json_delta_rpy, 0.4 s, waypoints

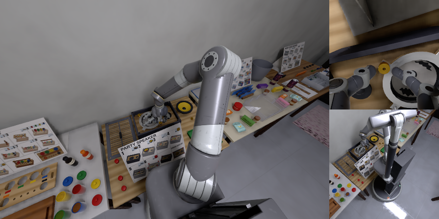R 522 -6 168, 0 0 -100, 23 97 0, 31, tips 0 -28 176, 30 125 157, 0 26 178, -30 125 156. Base. Camera 13 131 940, 61 -21 -77, -32 -95 0

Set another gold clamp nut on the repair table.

{"arm": {"position": {"x": 0.3, "y": -0.3, "z": -10.7}, "rotation": {"roll": 0.2, "pitch": -0.2, "yaw": 0.0}, "thumb": {"thumb_x": 0.0, "thumb_y": -0.2, "thumb_z": 0.0}, "index": {"index_x": 0.0, "index_y": -0.1, "index_z": 0.1}, "middle": {"middle_x": 0.0, "middle_y": -0.5, "middle_z": -0.1}, "ring": {"ring_x": 0.0, "ring_y": 0.5, "ring_z": 0.0}}, "base": {"forward": 0.1, "left": 0.0, "turn_left": 0.0}}
